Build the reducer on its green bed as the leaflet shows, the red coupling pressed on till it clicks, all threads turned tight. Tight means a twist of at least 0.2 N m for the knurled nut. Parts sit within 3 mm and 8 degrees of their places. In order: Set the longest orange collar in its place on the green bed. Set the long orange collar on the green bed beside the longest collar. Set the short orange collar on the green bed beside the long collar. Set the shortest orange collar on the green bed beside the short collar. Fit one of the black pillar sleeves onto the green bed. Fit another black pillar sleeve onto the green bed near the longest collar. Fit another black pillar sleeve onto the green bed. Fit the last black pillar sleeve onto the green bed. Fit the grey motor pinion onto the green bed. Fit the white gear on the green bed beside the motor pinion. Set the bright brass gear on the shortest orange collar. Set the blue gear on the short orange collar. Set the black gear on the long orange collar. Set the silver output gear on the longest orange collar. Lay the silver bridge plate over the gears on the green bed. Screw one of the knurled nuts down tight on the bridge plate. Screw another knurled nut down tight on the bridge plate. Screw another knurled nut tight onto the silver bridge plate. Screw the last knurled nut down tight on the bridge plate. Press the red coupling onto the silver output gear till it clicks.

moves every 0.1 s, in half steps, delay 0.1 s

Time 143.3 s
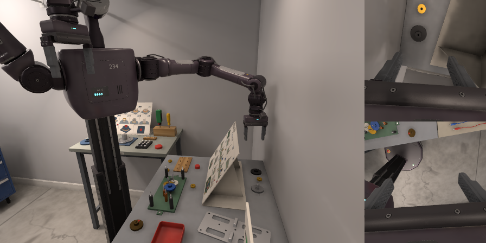C517 R426506390500600500471500404110e348442396 L590607490500600499400500506076e529509523

L496604501
L496602501
L496596500e504554445
L496578500
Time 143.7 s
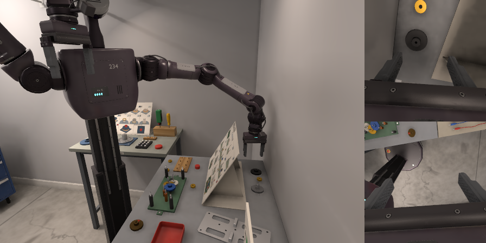C517 R426506390500600500471500404110e348442396 L590628491499600500400499505076e531520512

L497554499
L496528500
L496506500499500498500
L496496501
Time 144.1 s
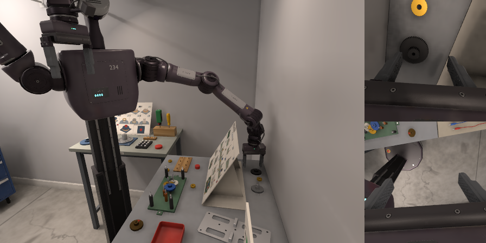C517 R426506390500600500471500404110e348442397 L590645490499600500400499505076e530528504

hold
hold
hold
hold
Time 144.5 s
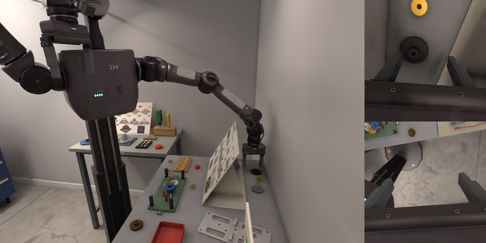C517 R426506390500600500471500404110e348442397 L589645491500600500400500505076e530528505

L496496500
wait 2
L496496501
hold
L496506501
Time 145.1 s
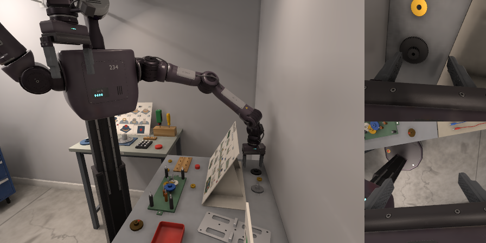C517 R426506390500600500471500404110e348442397 L589645490500600500400500505076e530528505

L496520501
L496528501
L496528501
L496518500
